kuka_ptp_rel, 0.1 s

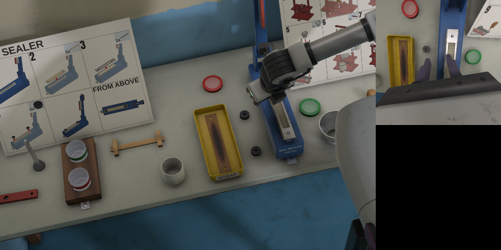R joints 33 105 -102 124 -108 70 81, 678 193 109, 38 5 -92, 26 -96 5, 38. Torso joints 657. Camera -313 453 1384, 60 -3 -80, -19 -98 -10

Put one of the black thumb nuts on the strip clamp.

PTP_REL {A1 -1.25, A2 -0.34, A3 0.07, A4 -2.56, A5 2.70, A6 -0.13, A7 -5.28}
